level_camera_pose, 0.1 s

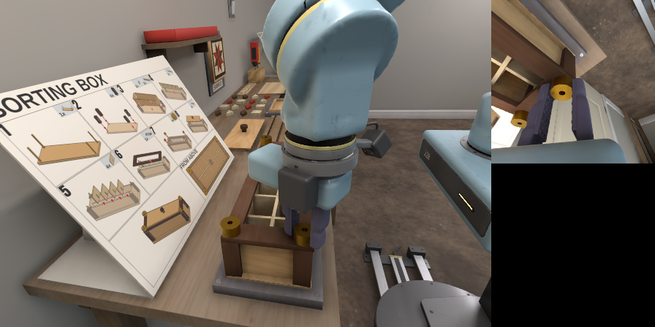R 61 212 231, 0 100 -1, 71 0 -70, 23. Base. Camera 297, -3 46 89, 100 7 0
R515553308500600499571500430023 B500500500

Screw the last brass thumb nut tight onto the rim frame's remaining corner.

R515553307500600499528499404000
